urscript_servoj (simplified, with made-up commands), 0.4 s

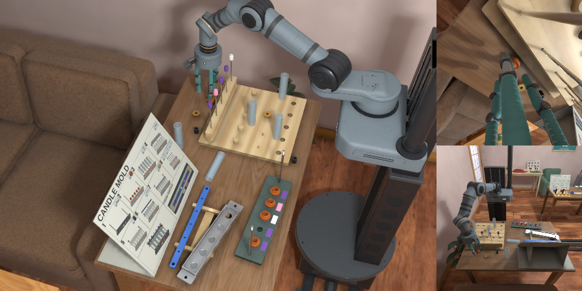R joints -5 27 64 69 -8 56 48, 654 -130 58, 1 10 -100, -100 0 -1, 53. Torso joints 797. Base. Camera 241 1234 1498, 16 -60 -78, -97 -25 -1
servoj([-0.0872, 0.4652, 1.1243, 1.2055, -0.1366, 0.9824, 0.8430])
rq_move(149)
set_torso([0.797])
set_base([0.000, 0.000, 0.0000])

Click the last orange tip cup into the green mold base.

servoj([-0.0902, 0.4594, 1.2025, 1.1758, -0.1130, 0.9227, 0.8597])
set_base([0.000, 0.000, -0.0001])
